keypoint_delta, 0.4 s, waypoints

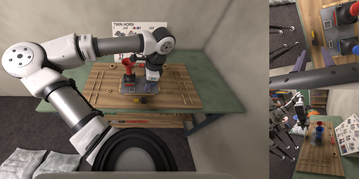R 56 384 323, -15 99 1, 1 -1 100, 40. Base. Head 0 52. Camera 1423, 0 79 61, 100 0 0

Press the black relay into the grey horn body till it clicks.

R500608501499501500500501500
